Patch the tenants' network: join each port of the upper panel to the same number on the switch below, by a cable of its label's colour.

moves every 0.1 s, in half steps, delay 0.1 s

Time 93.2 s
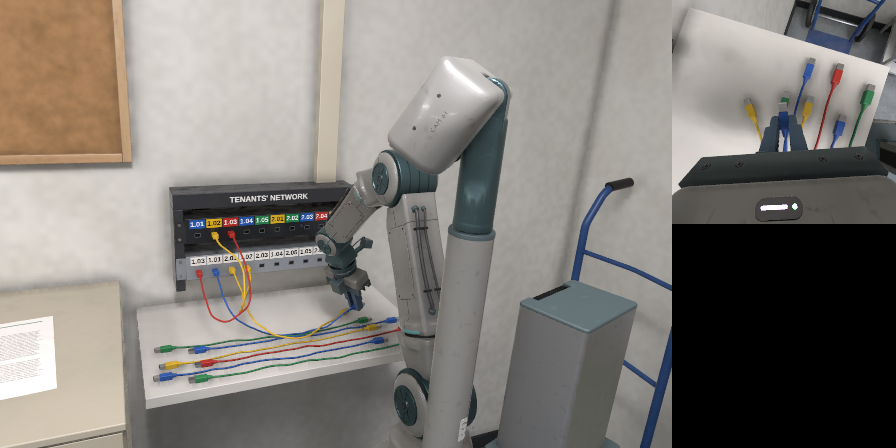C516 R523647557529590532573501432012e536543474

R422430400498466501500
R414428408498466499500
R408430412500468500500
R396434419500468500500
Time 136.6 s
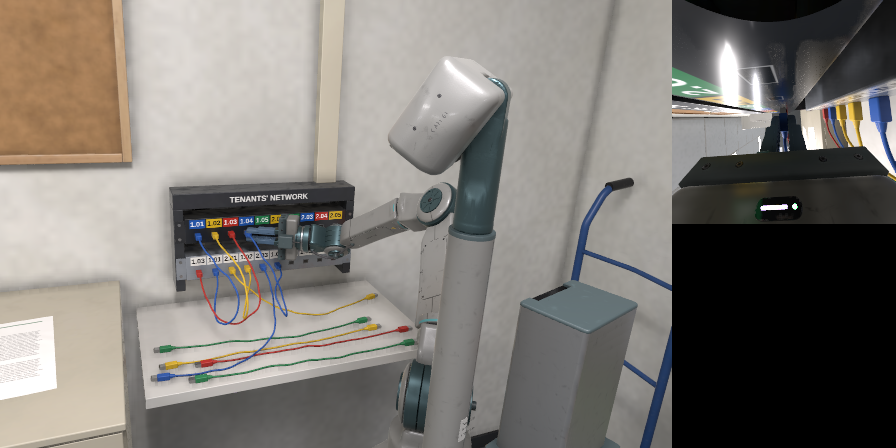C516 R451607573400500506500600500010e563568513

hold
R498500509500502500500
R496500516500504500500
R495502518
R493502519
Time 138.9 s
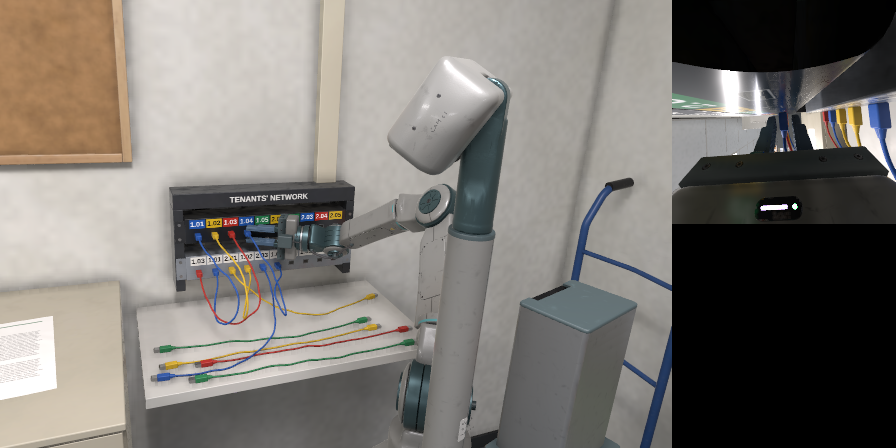C516 R450607575400499506499600500021e563569514

R551472475503500489500
R553456458510496476500
R545458454516494462500
R539478462519492449500
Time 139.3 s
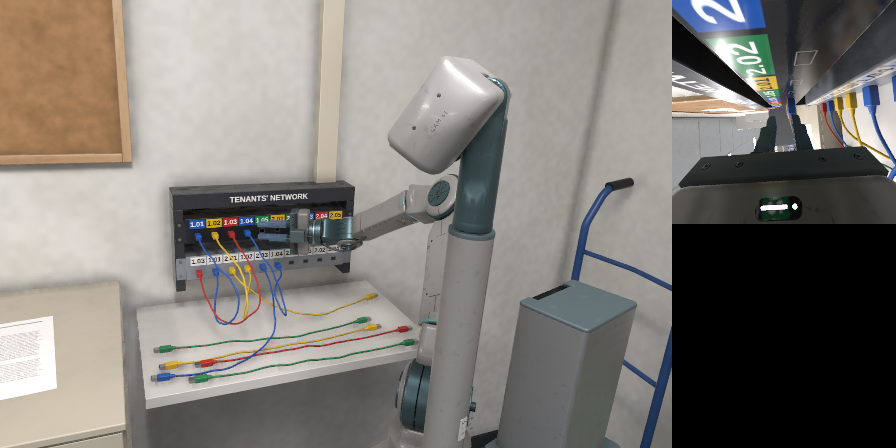C516 R460602570400507506507600503021e566560504

R540500472520490440500
R546514479520490438500
R549526488520492440500
R547530491519492441500
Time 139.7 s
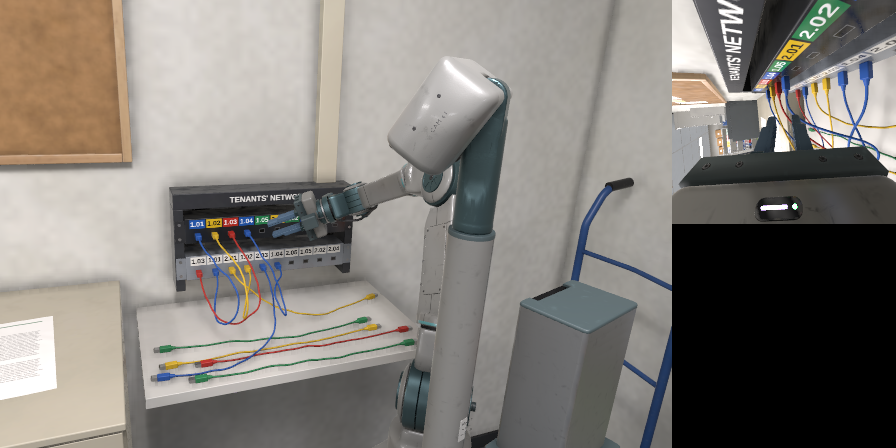C516 R469600563410544503544588517021e559547487

R546534493518492439500
R545534496517496437500
R545536496516500437500
R545534496516506437500
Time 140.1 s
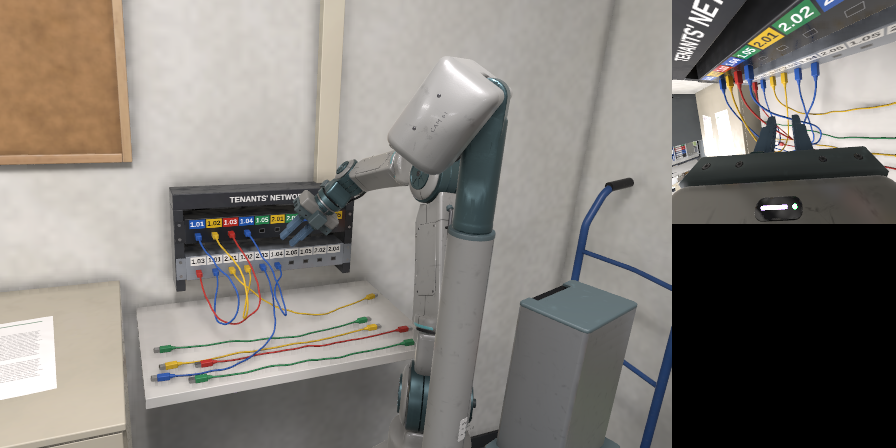C516 R479607562437577507575559530021e552543480

R543534496515516442500
R541532497514528446500
R541530497510540456500
R541530497507550465500
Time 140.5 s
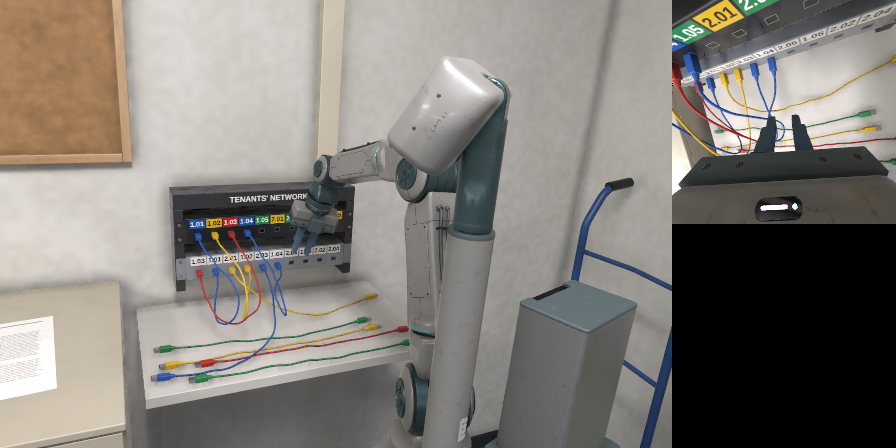C516 R488613561475595520595520524021e545542474

R542532494506558476500
R543534496508562485500
R545534496508562492500
R546534495509562495500
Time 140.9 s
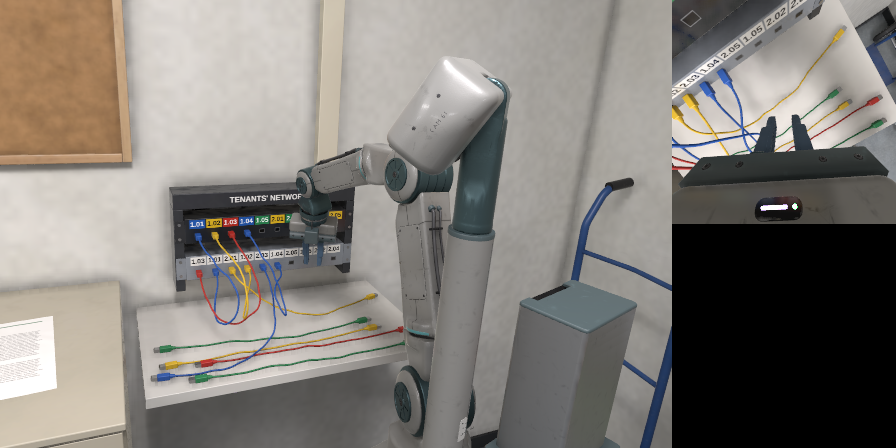C516 R496620560503596529599501485021e540541472

R546534495509564495500
R546534495509564495500e493506512
R545536496507564496500
R547536497507564494500
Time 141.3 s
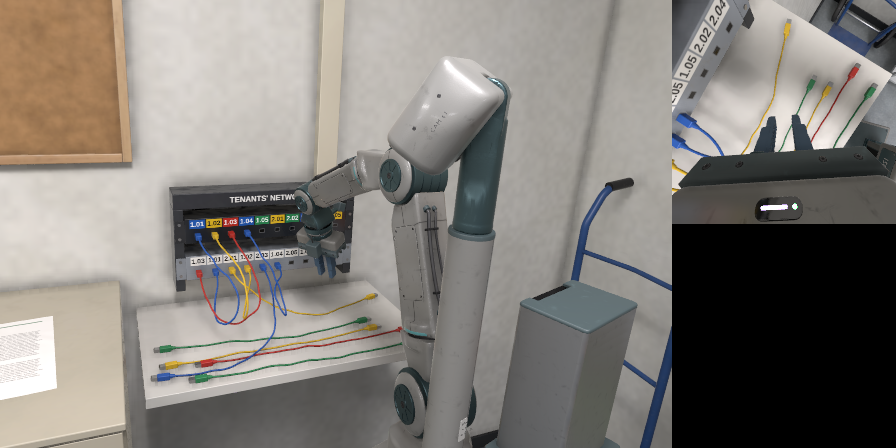C516 R506627559520593530583500443021e538542472

R546536495506562492500
R550542494504558493500
R568558491503540495500
R580574490501518498500
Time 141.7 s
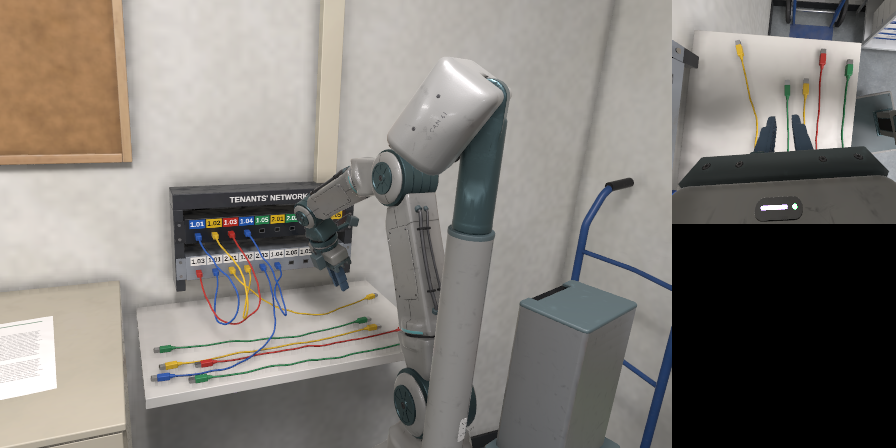C516 R516635558536591521550500414021e535544477

R575574487
R557564488
R537546492
R524530495500500500500
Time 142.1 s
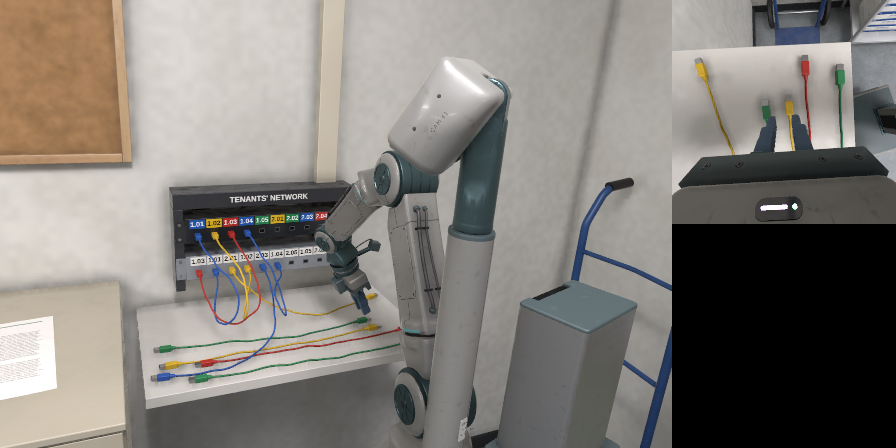C516 R530649555538591518543500410021e536545480

R512514497
hold
hold
hold
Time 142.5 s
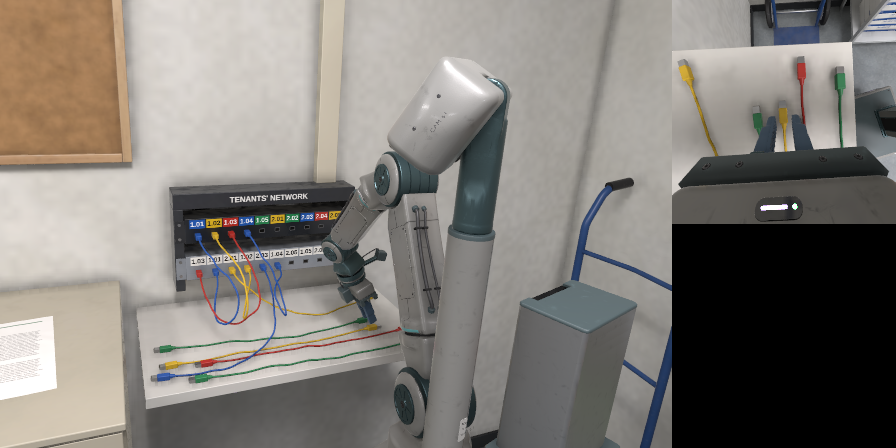C516 R534653555538591518543500410021e537545481

hold
R505518505500502500500
R510534507
R510540506500502500500
R504530501
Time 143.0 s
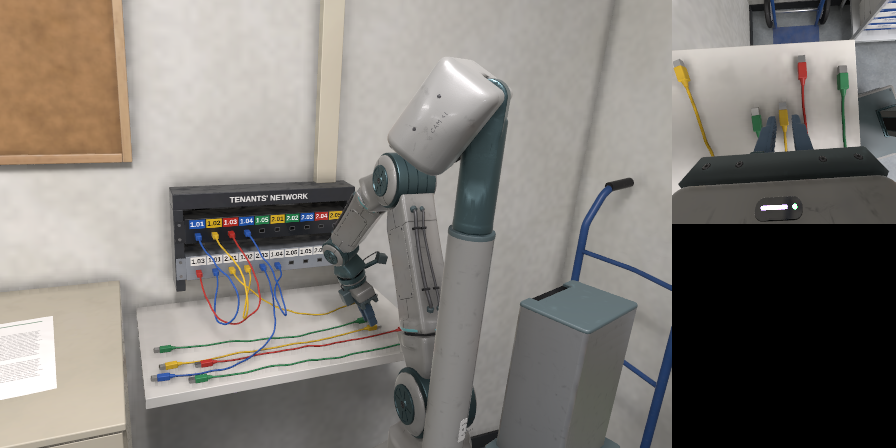C516 R535657555539590518542500409021e536546483

R501518498
R500506500500500500478
hold
hold
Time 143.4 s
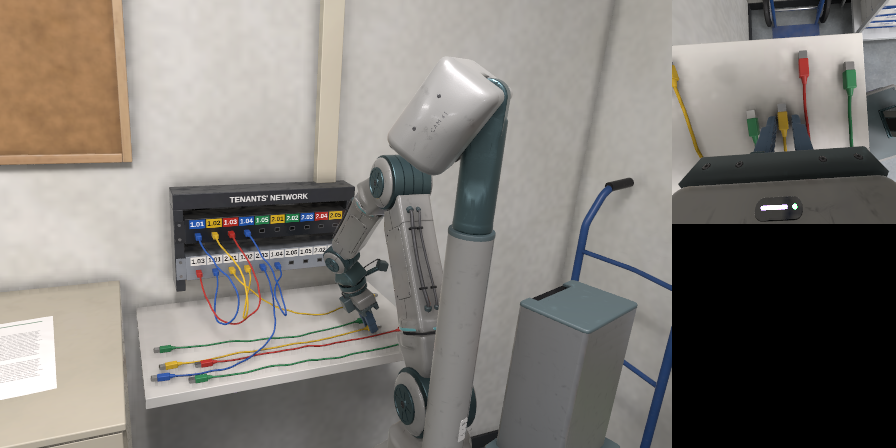C516 R535661556539590518542500409021e535548485

hold
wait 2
R493484504
R482462509501496502500
R468442511501478502500
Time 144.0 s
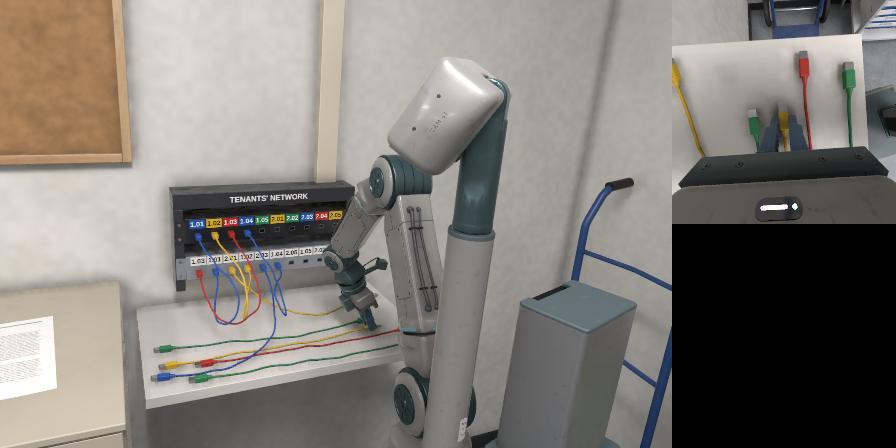C516 R534659556538591518542500409012e535547485

R456434514500458500500
R443434518500444500500
R435438520500436500500
R428446525500434500500
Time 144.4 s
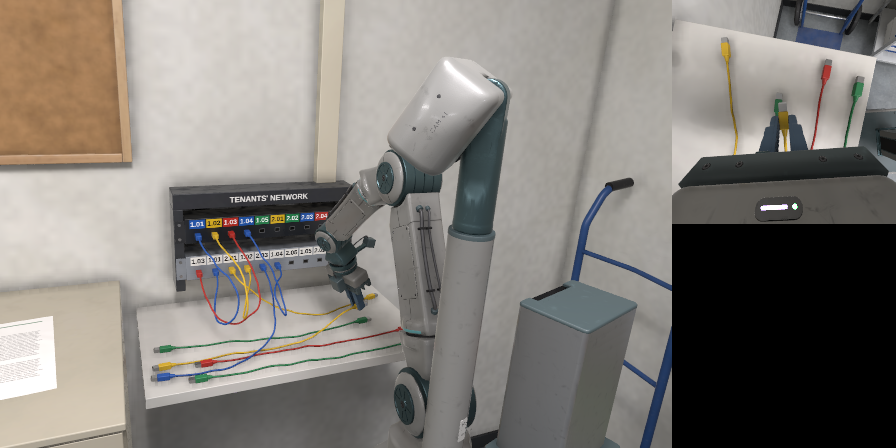C516 R524646559531591529568500427012e537544478

R422454526500434500500
R418460527500436500500
R418462525500434500500e510500506
R418462527500434500500e512502513
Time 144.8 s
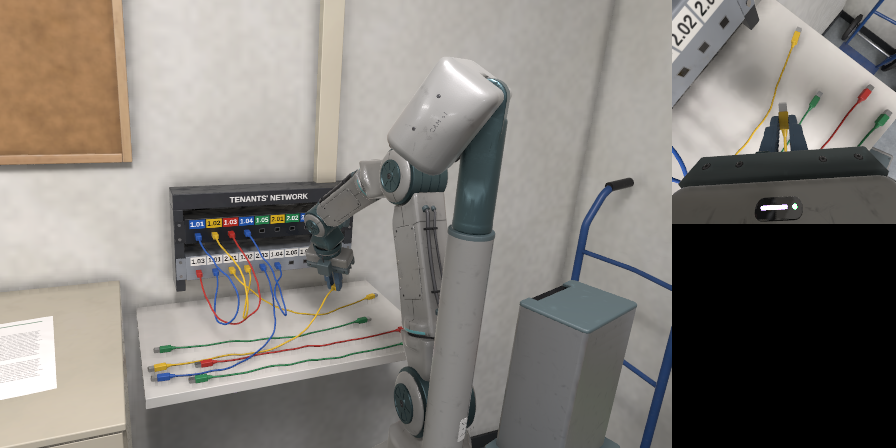C516 R508636565515591540594500466012e539542474

R419466531501434502500
R422472534501436502500
R428482539500440500500
R442496544500448500500
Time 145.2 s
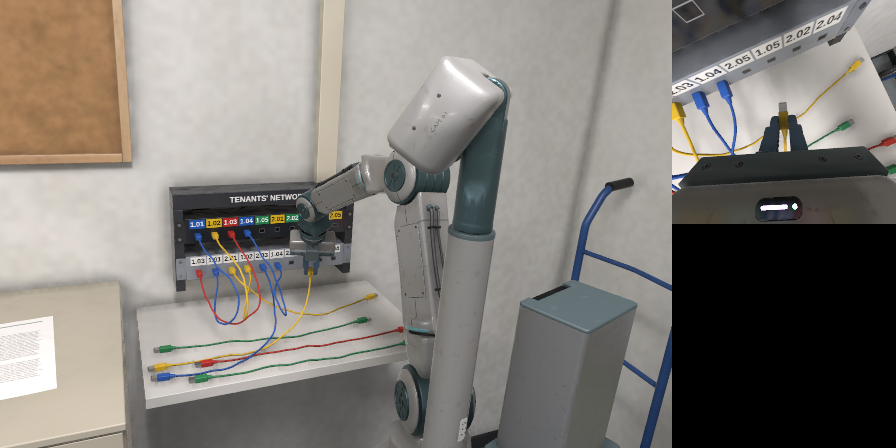C516 R492629572495591542599500512012e541544479

R458508541501458502500
R474514534501474502500
R485514527
R492510515500498500500
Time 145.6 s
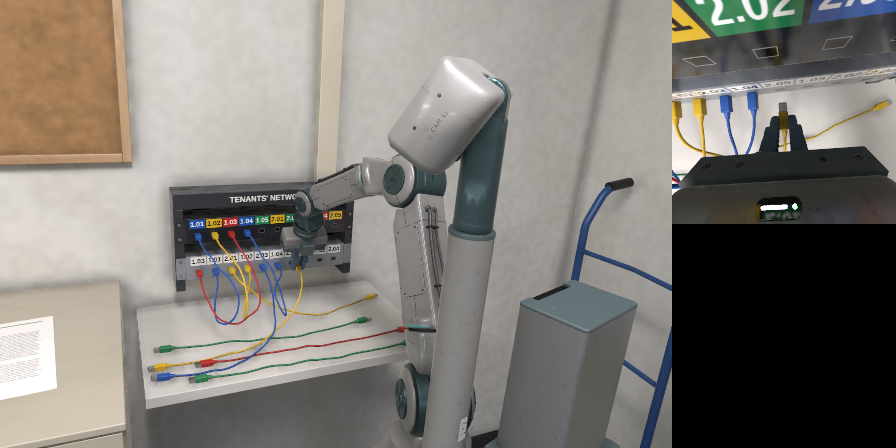C516 R484631580484591539593501536012e541548489

hold
R502500499
hold
hold
hold
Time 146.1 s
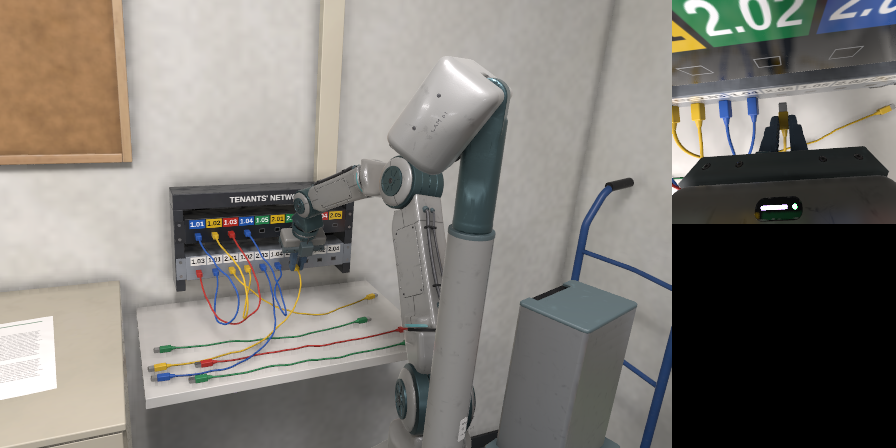C516 R483632581484591539593501536012e541550491

R498500507
R494500514501498498500
R492500517
R494500514
R495500512
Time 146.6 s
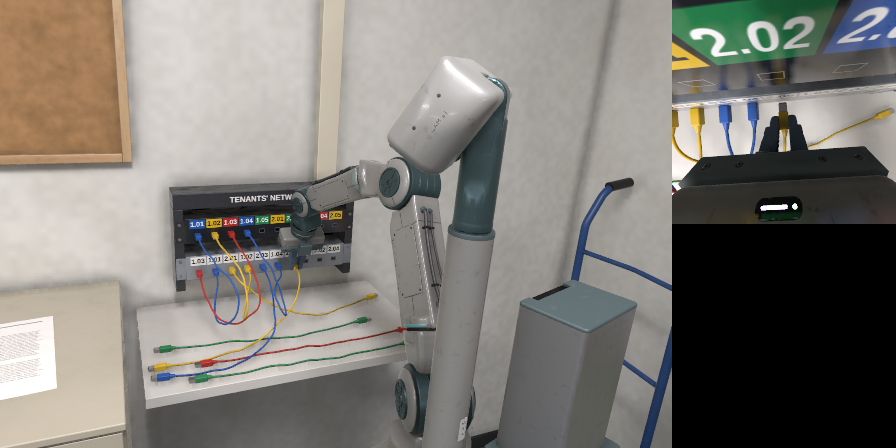C516 R482632583485591539593499537012e540551493

R496500509
hold
hold
hold
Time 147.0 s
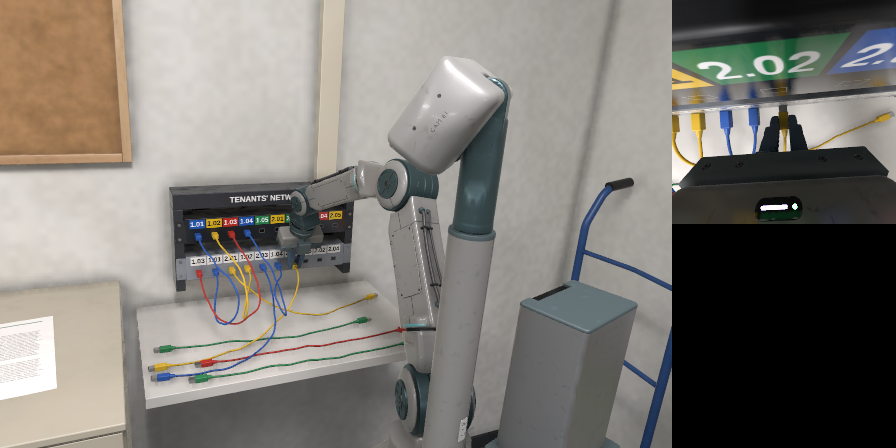C516 R481632585485591539593499537012e539552494

R496502509501500502500
R494502516502500501500
R493502519
R493502519502502501500
R493502519
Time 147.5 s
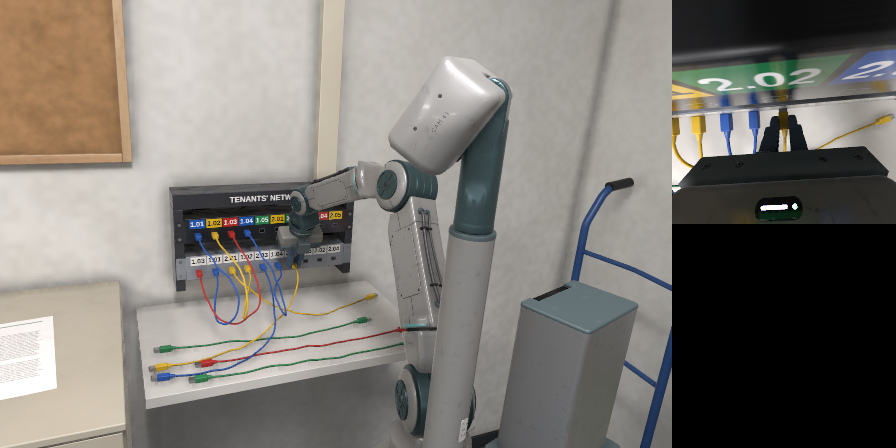C516 R481632586485591539593499538012e539553495

R493502519505500503500
hold
hold
R498502507502500501500
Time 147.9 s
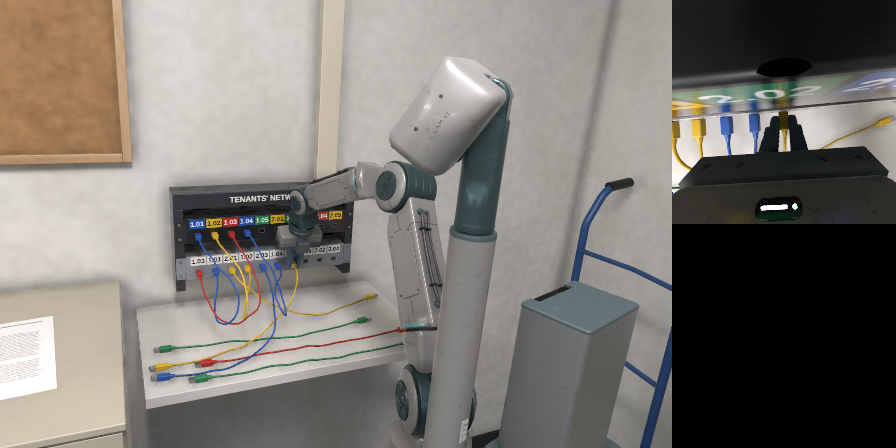C516 R481632587484590540593500537012e538553496

R502502499500500500500
R501502498
hold
hold
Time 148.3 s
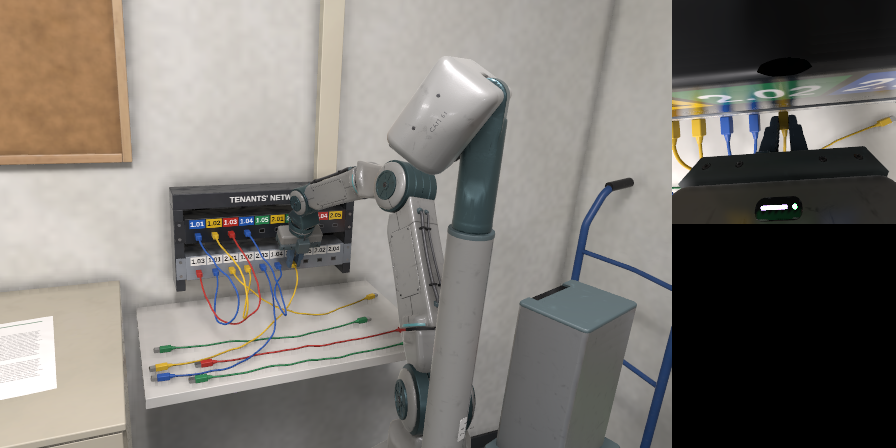C516 R481632587484590540593500538012e539553495

hold
R502500499500502500510
R502500499500502500509
hold
hold
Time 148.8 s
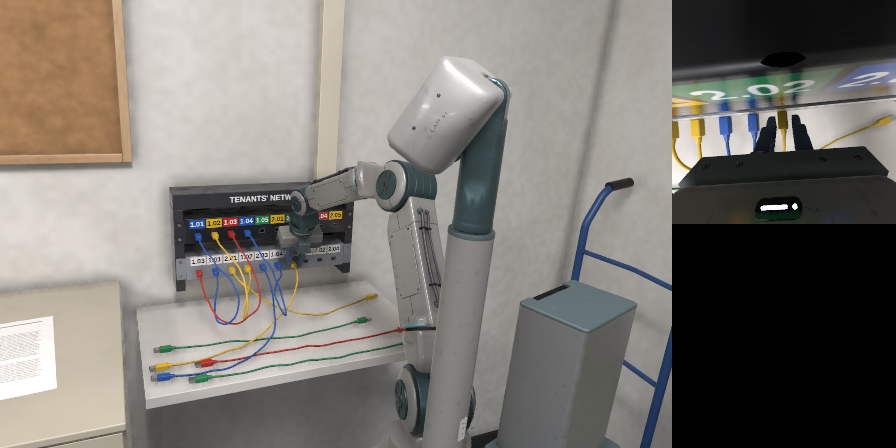C516 R481632587485590540593500537021e539553495

R499498498
R506488490
R517478481500502500503
R546476481500518500500
R576486491500536500500
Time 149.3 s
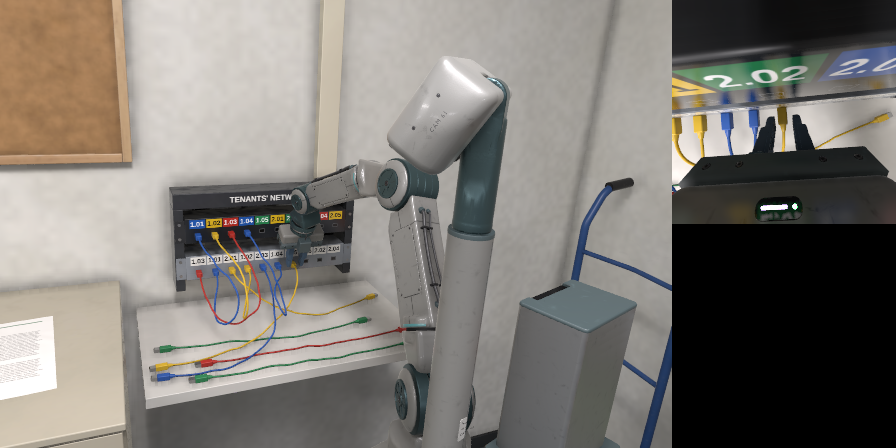C516 R482630585485590540593500536024e540551493

R600508507500550500500
R608524521498556501500e507496496
R610536529498560499500e505506511
R611538531499560498500
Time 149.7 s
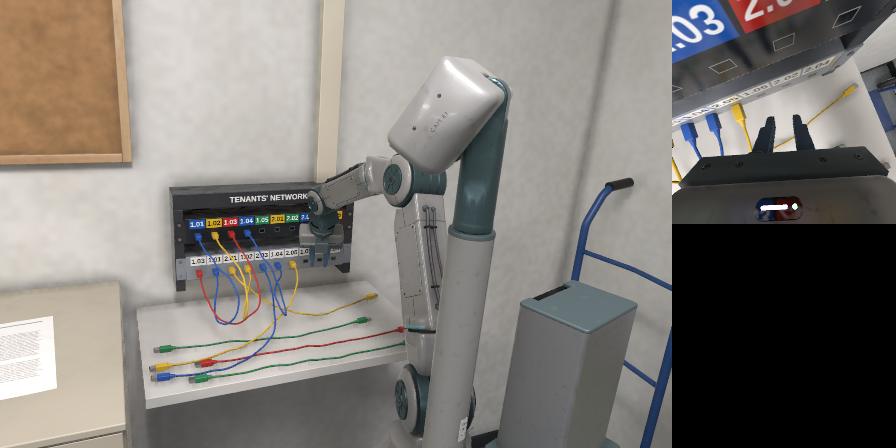C516 R501630585498590543600500505024e542548487

R609542532499558498500
R603544533500558500500
R590552539500556500500
R574556541500552500500
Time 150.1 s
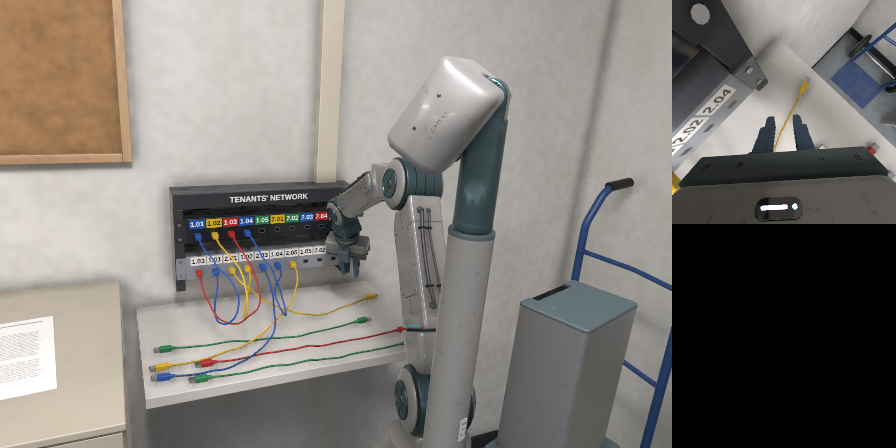C516 R524639591516591539593500463024e541551493

R553556539500542500500
R535550534500530500500
R517538524500516500500
R509526518
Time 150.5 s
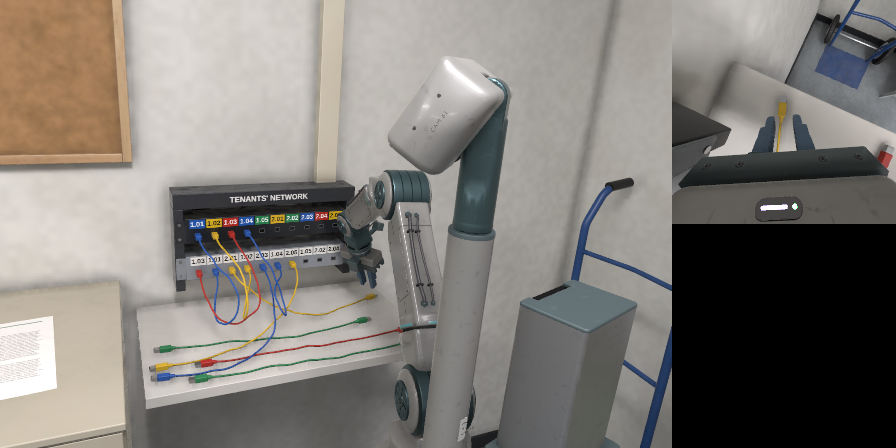C516 R536650599527591532577500437024e538559503

R505512509
hold
hold
hold
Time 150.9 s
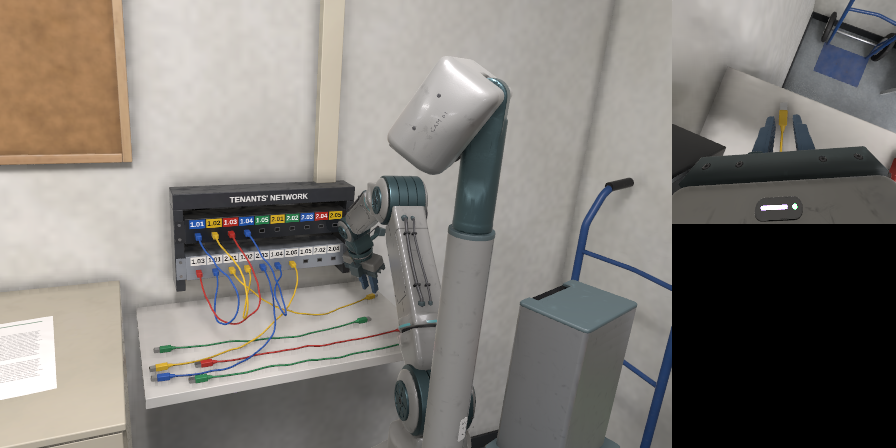C516 R537654602527591532576500435024e538562506

hold
R502516506501502498500
R505534509
R504540507
R503530503
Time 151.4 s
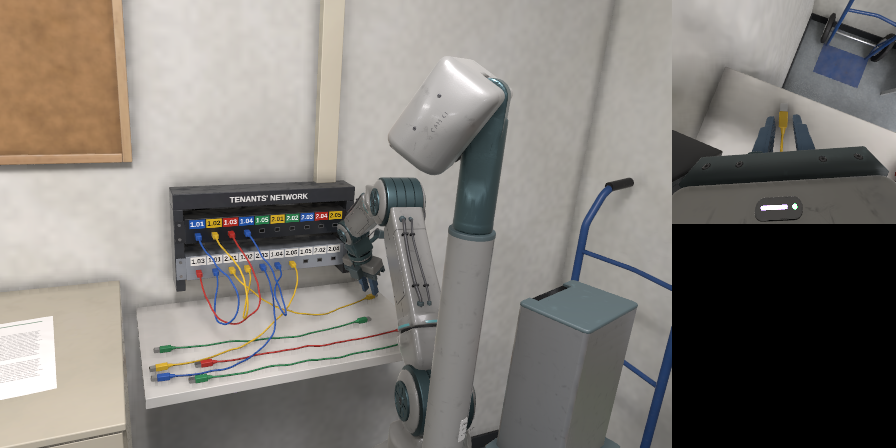C516 R537657602529590532575500434024e537563508

R500516500
R500508500500500500475
R500504500
hold
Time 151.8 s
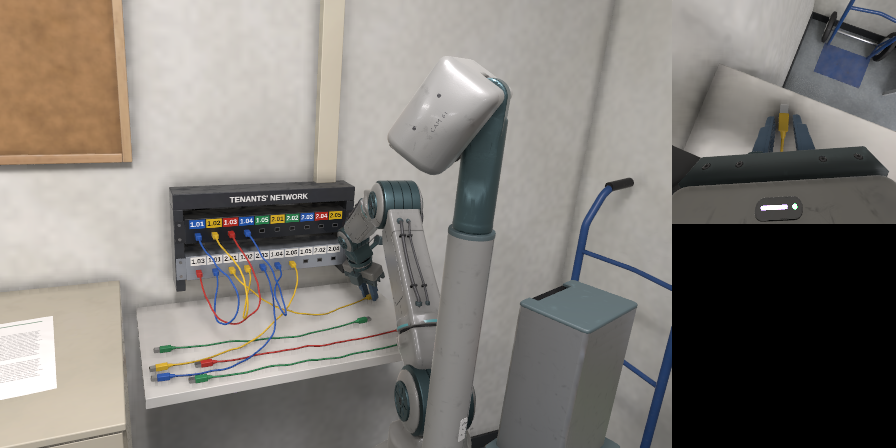C516 R538660603529590532575500434023e536565509

hold
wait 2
R495488489
R487468477500498500500
R473438458500486500500e514454453
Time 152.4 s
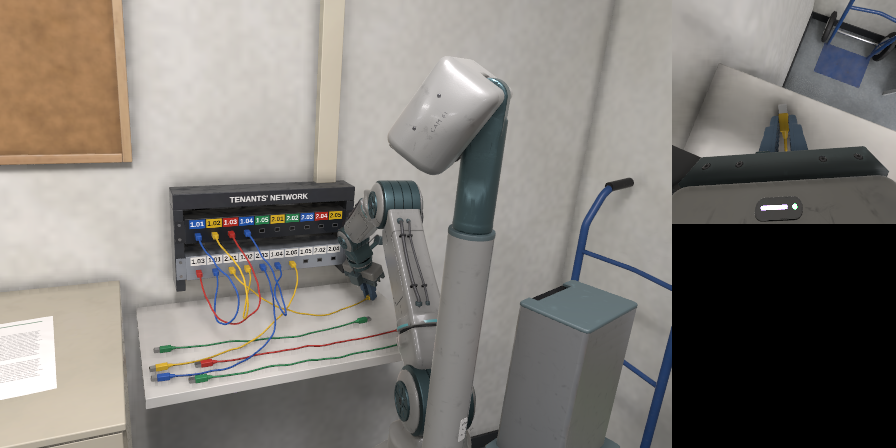C516 R537660602529590532575500434012e536564508

R459418445500472500500
R441408440500460500500
R423406441498454501500
R409410445498452501500
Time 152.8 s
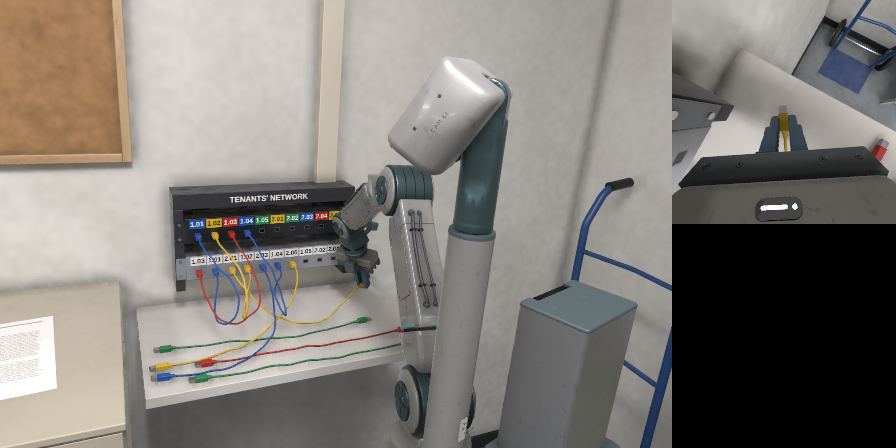C516 R529645592523590537586500448012e539553495

R404414448498452501500
R398416448500452500500
R398416450500452500500
R398416448500452500500
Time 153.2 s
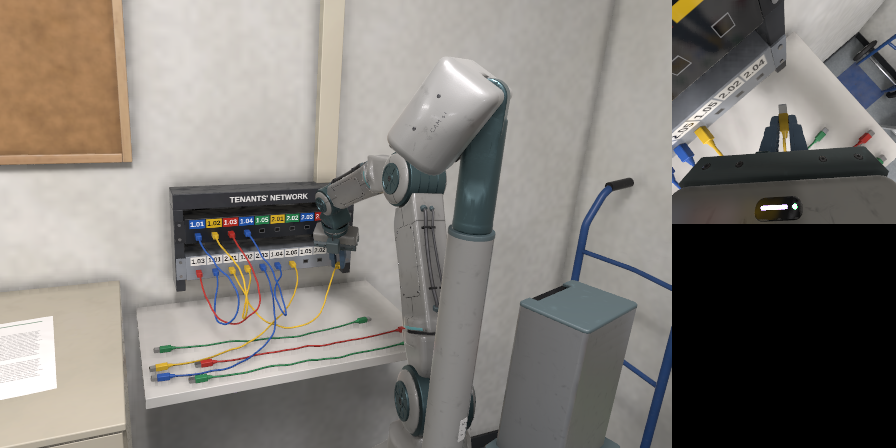C516 R509627581509590542598499481012e541545482

R399418452498452501500
R395424461498452501500
R398434477501456502500
R415464507501464502500
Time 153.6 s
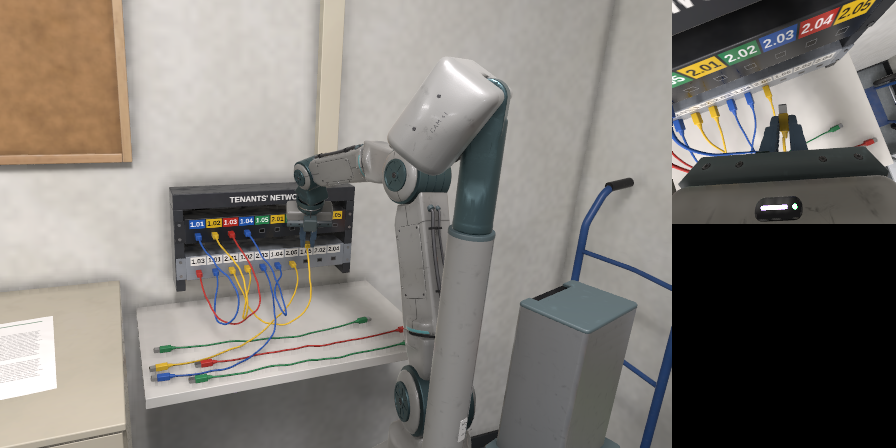C516 R488610571494591542599499515012e540543476

R439494534500472500500
R464512543500482500500
R480512533501492502500
R492506515
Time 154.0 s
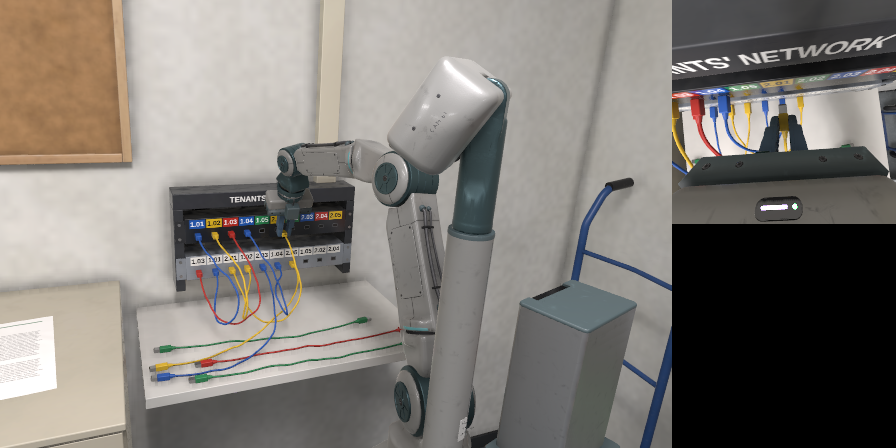C516 R474606576486591540593499536012e536547484

hold
hold
hold
hold
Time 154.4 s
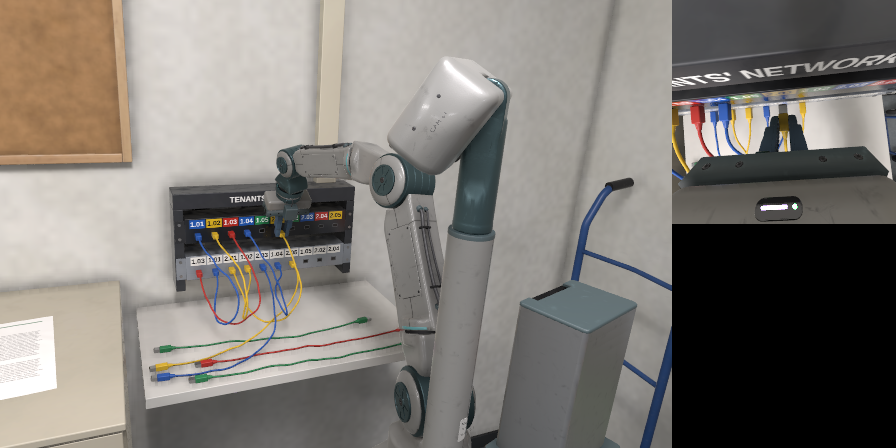C516 R473607578484590540593500537012e536548486

R499500504e503504512
R496498509
R496500516498500501500
R494500514
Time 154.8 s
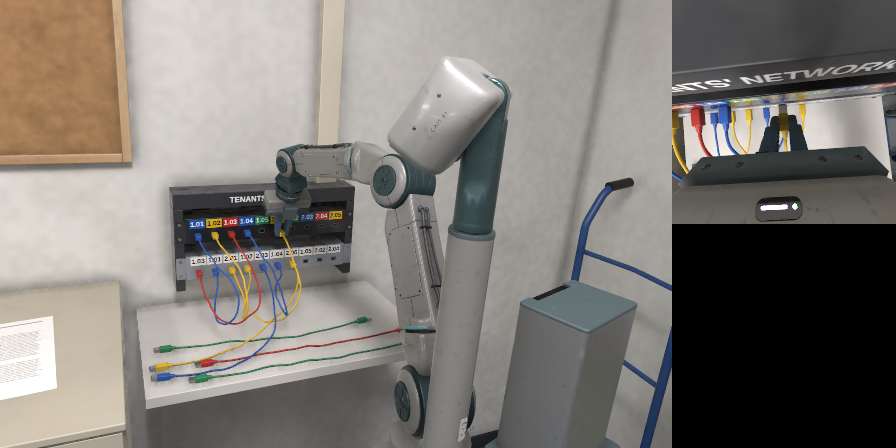C516 R473607579485590540593500536012e536548487

R495500512
R496500509
hold
hold
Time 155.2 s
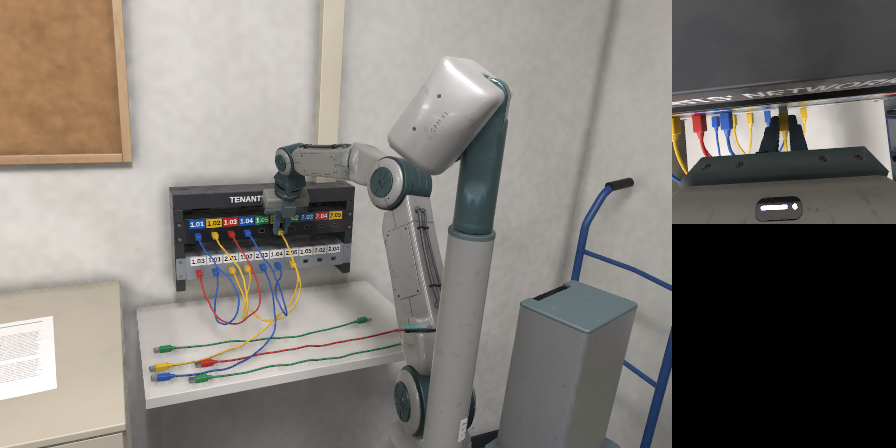C516 R471607581484591539593500537012e535550490

R501500504502500499500
hold
R499500504
R496500509
R494500516502500501500
R495500518
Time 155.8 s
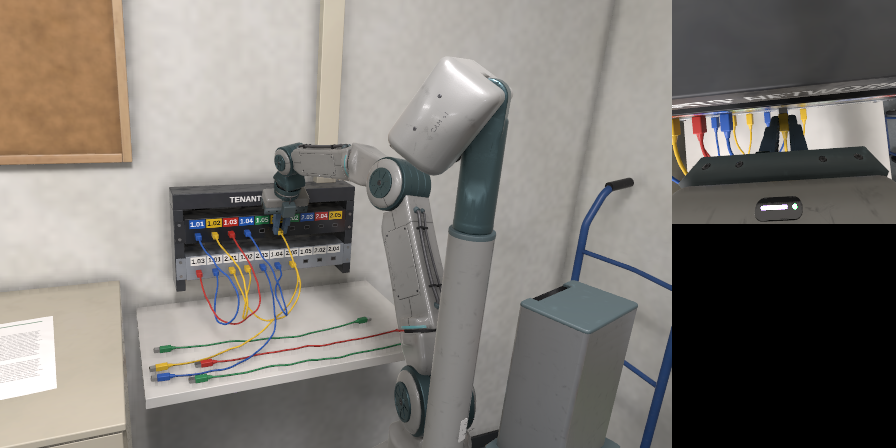C516 R471607582485591539593500537012e535551490

R495500518504500501500
R493500521
R493500521507500502500
hold
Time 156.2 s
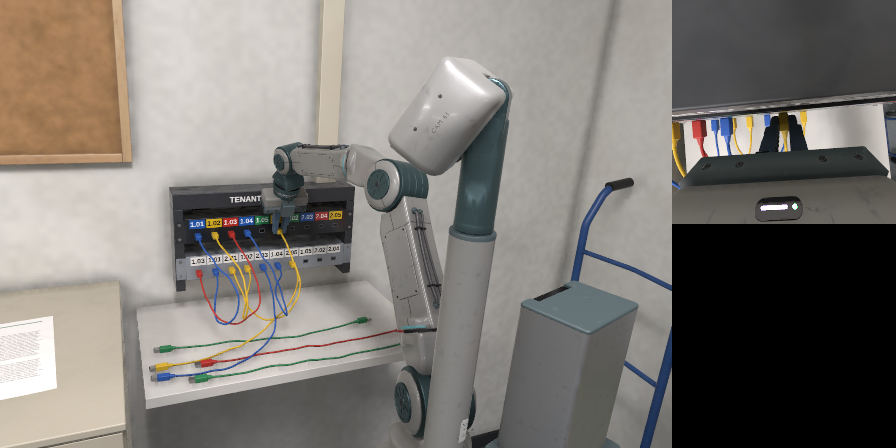C516 R471607583485591539593500537012e534552492

R496500516
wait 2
R500500506502502501500
R502500499501502502500
R501500498
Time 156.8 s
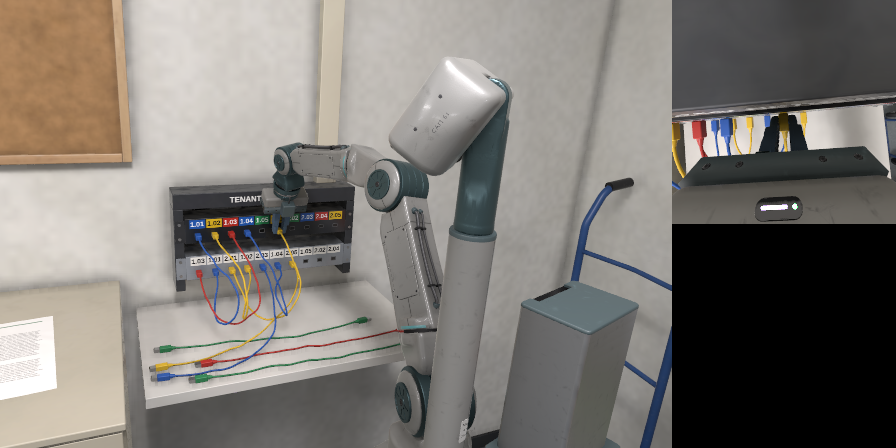C516 R471607583484591539593500537012e534552492

R502500499500500500500
hold
R502500499
R502500499499500498510
R502500499499500498509
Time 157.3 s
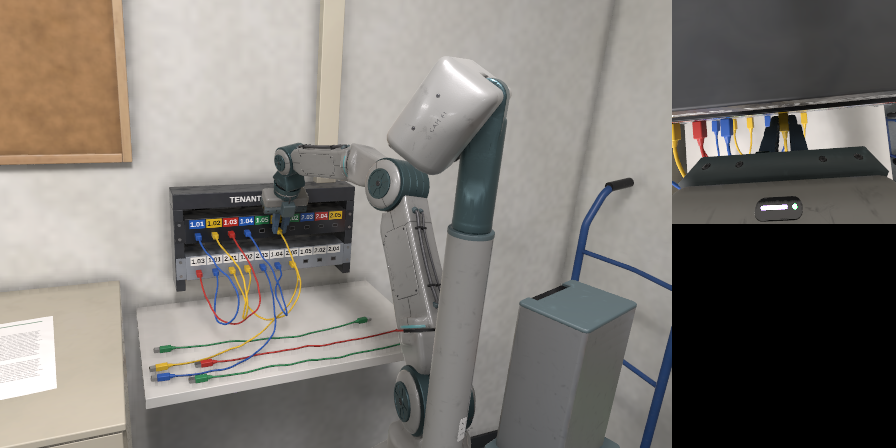C516 R471607583484590540593500537012e534551491

hold
hold
R501498498
R508484492500502500500
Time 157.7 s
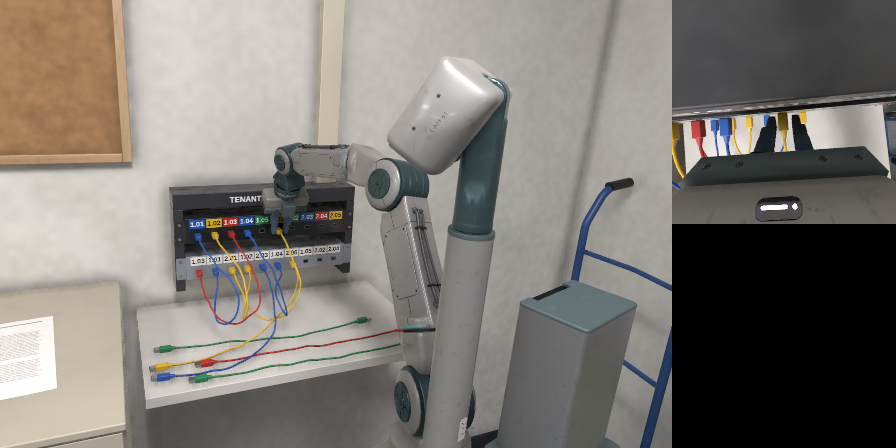C516 R471607583485591539593500537021e534551491

R522468481500506500500
R556464470500524500500
R591470462500542500500
R622484459500556500500
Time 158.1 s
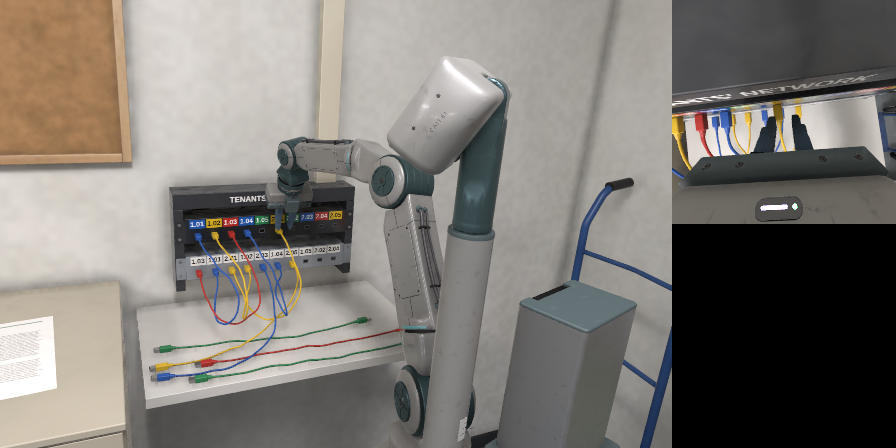C516 R476602580487591540595500531021e536548486

R634498460500562500500
R639512461500564500500
R633526462499564498500
R614560470498564499500
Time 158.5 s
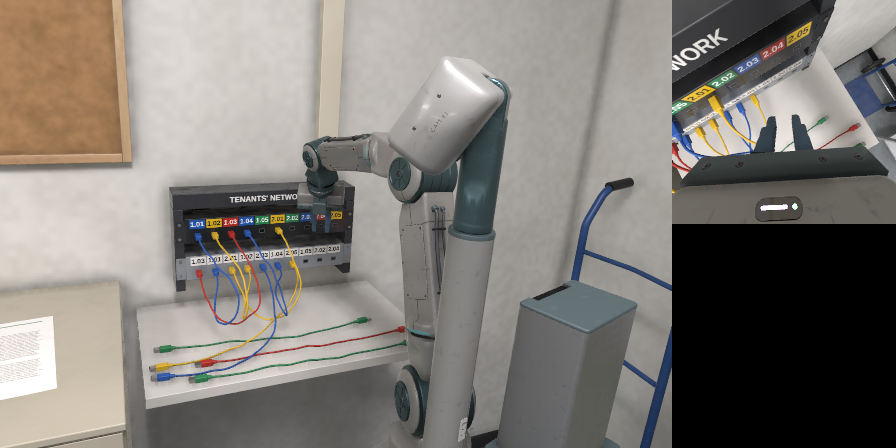C516 R502601571504590543599501489021e543540470

R589594477498564499500
R558622486498562499500
R533632491500562500500
R517634495500560500500e475526572
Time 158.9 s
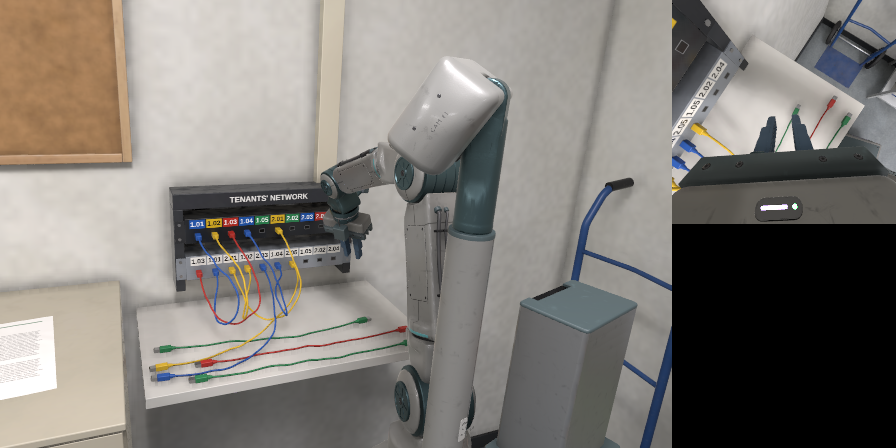C516 R522618565523591535584500446021e543540468

R515626494500556500500
R513608496500548500500
R510588497500536500500
R506562498500520500500
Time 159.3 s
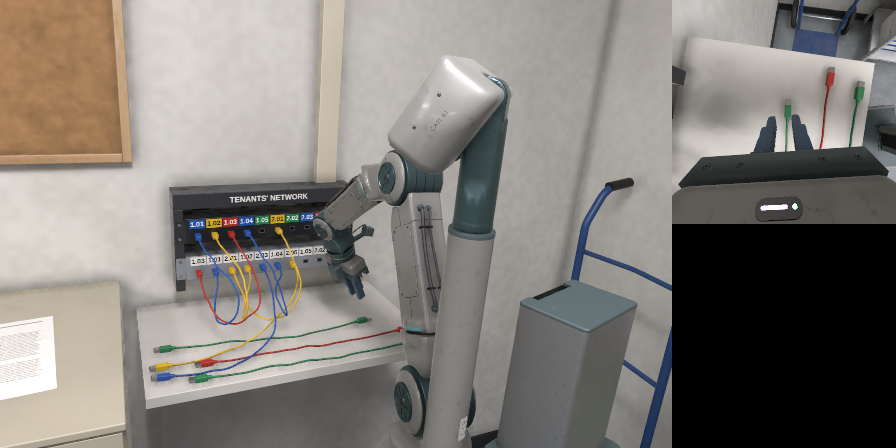C516 R525644564535591524556500417021e538546483

R506538498500508500500
R501518498
hold
hold
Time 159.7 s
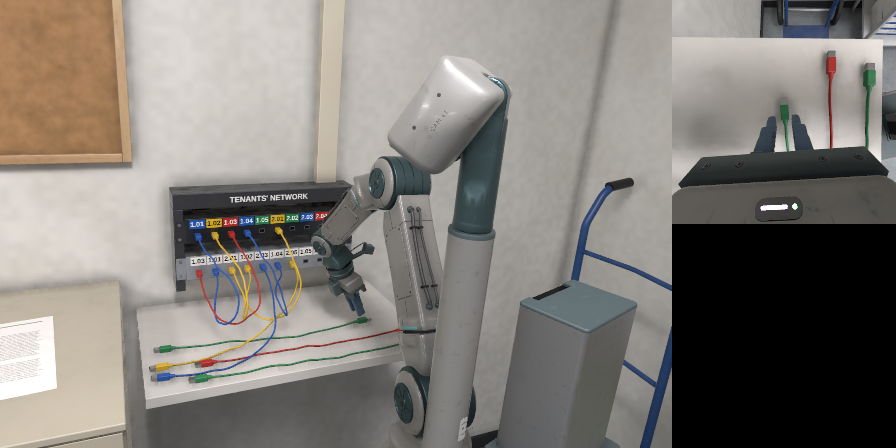C516 R526654564537591520548500412021e535549488

hold
hold
R512514505500502500500
R521530509502504499500
R519536507
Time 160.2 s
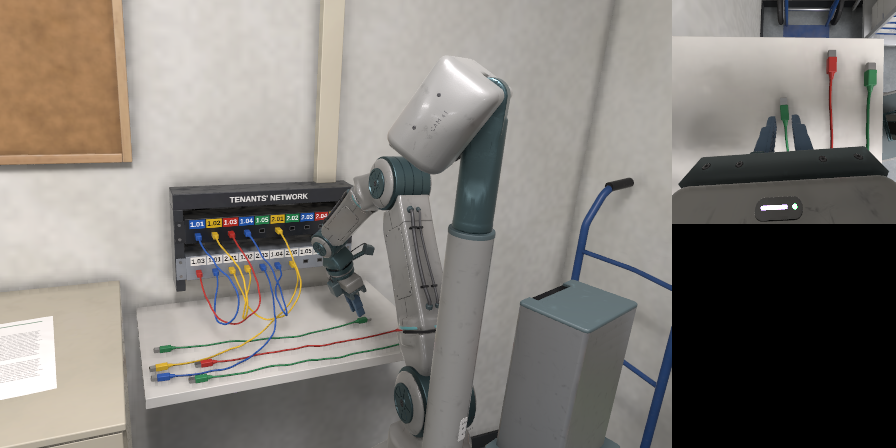C516 R527654564537591520548500412021e535549488

R507530502501502502500
R500518500
R500508500500500500478
hold
